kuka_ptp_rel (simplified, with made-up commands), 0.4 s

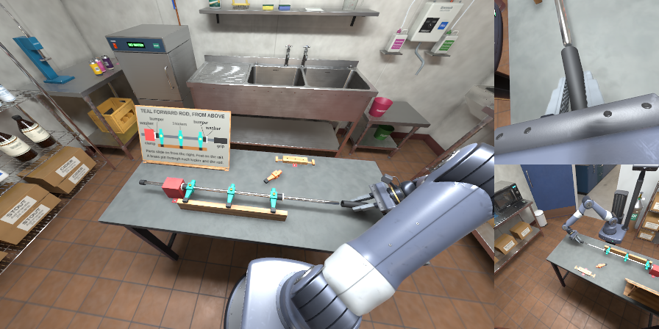R joints 48 52 76 28 90 31, 402 -226 917, -1 71 -70, 100 2 0, 24. Torso joints 502. Base. Head 8 48. Camera 19 163 1526, 66 9 -74, 14 -99 0

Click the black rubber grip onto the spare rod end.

PTP_REL {A1 -0.77, A2 -0.81, A3 1.87, A4 0.48, A5 -1.23, A6 0.03}
GRIP(1.0)
